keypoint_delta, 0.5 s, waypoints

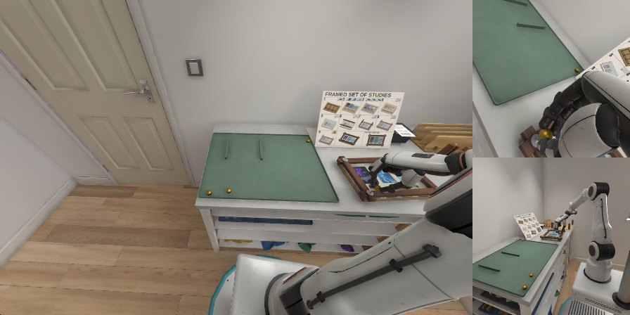R 549 504 349, -1 100 -1, -47 0 88, 12, tips 21 49 177, 34 82 178, 9 83 178, -14 61 80, -31 59 72. Base. Camera 609, 0 71 71, 100 0 0

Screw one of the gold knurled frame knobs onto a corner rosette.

R499504523493499511504499490t500508498i499497499m500494497r500500500l501500501 B500500500
